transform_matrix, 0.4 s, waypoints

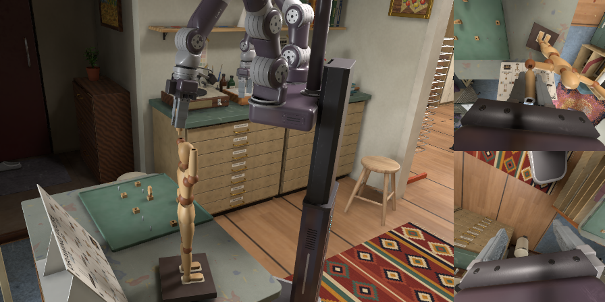R 306 -277 359, 0 0 -100, 0 100 0, 94. L 210 535 459, 6 19 -98, -74 67 9, 20. Base. Camera -294 1412 799, 35 -86 -39, -92 -39 4
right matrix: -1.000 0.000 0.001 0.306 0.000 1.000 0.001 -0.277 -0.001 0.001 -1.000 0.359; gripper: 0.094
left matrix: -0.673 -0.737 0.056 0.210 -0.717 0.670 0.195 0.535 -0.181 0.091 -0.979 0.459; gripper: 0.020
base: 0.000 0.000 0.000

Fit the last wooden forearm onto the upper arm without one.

right matrix: -1.000 0.000 0.002 0.306 0.000 1.000 0.001 -0.277 -0.002 0.001 -1.000 0.359
left matrix: -0.672 -0.738 0.063 0.209 -0.716 0.670 0.196 0.533 -0.187 0.087 -0.979 0.456; gripper: 0.014
